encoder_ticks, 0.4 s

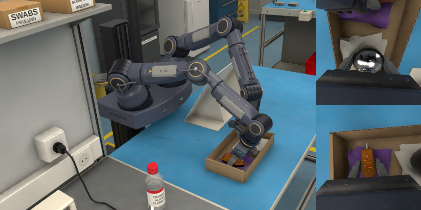R joints -21 92 -56 40 -141 -90 -7, 555 -119 25, -45 -2 -89, -4 100 0, 39. L joints -13 69 6 73 -33 49 -49, 553 28 45, 0 0 -100, -100 -3 0, 77. Torso joints 586. Base. Camera 1049 -1115 880, -58 67 -47, 78 62 -8
1814,3097,1409,2508,441,1026,1963,39,1904,2835,2111,2874,1669,2604,1492,77,586,0,0,2048

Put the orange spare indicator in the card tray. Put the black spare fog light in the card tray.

1814,3097,1409,2508,441,1026,1963,51,1904,2834,2111,2874,1669,2604,1492,92,587,0,0,2048
